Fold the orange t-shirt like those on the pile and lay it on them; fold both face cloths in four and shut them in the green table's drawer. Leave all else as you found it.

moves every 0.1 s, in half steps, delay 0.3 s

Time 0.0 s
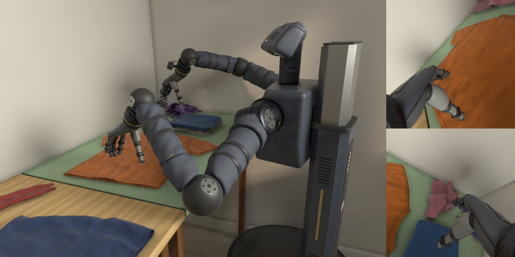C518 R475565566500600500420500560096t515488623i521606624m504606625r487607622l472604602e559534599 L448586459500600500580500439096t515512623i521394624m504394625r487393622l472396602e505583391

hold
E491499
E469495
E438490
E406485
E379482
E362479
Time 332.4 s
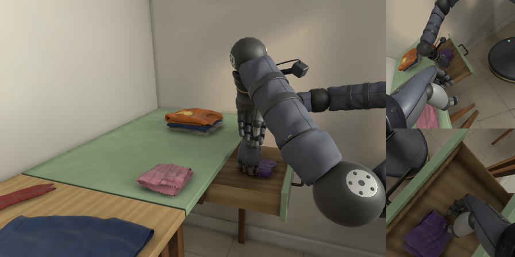C518 R556611481523576561473565429024t515527625i521566626m504567626r487567621l473569609e618557507 L540559412495599484467483407030t515476625i521431625m504431625r488430621l472429610e558554341

R525494524485502506500
R532494530482502508500
R531496528481502506500
R531496528481502506500
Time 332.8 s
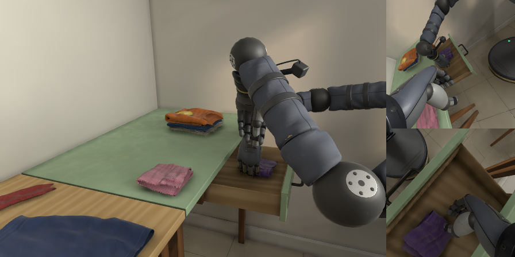C518 R557610482522578559473563427024t515527625i521566626m504567626r487567621l473569609e619558509 L540559411495599484467483407030t515476625i521431625m504431625r488430621l472429610e558554341

R531496526481500506500
R527500528483502507500
R524504527483502507500
R525508524484502504500
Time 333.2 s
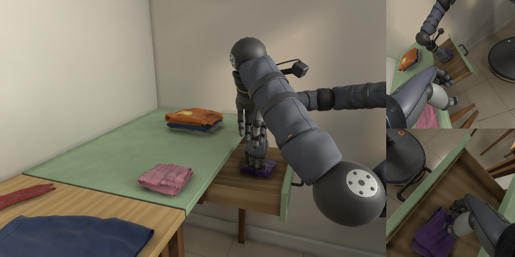C518 R563610488518586547469550419024t515527625i521566626m504567626r487567621l473569609e630560520 L540559412495599484467483407030t515476625i521431625m504431625r488430621l472429610e558554341

R524508525484502504500
R524508525485502506500
R521510524485500506500
R513516516491500504500
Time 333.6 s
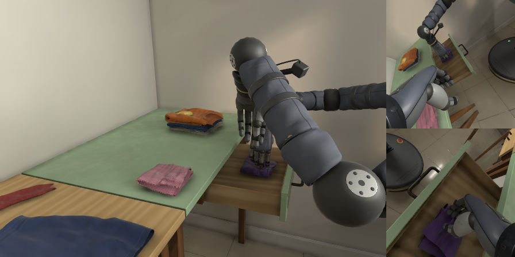C518 R569611493514592535465538414024t515527625i521566626m504567626r487567621l473569609e640563527 L540559412495599484467483407030t515476625i521431625m504431625r488430621l472429610e558554341

R507524506e510504504
R501528502
R501526502
R500516500
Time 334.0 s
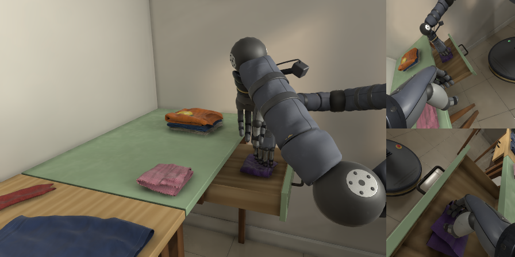C518 R573613497510596526464528411024t515527625i521566626m504567626r487567621l473569609e649565531 L540559412495599484467483407030t515476625i521431625m504431625r488430621l472429610e558554341

hold
hold
Ri500501500
R502504504m501501500
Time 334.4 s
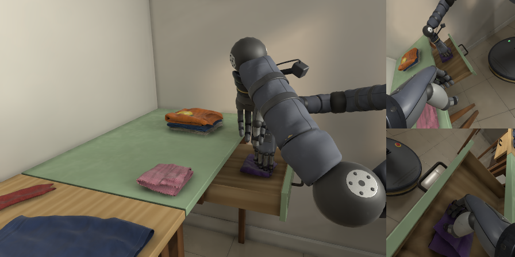C518 R573618498510596526463528411024t515527625i521566626m504566625r487567621l473569609e649566530 L540559411495599484467483407030t515476625i521431625m504431625r488430621l472429610e558554341

R502504510r501501501
R503504516
R503504518
R503504518
R504504520m499500501
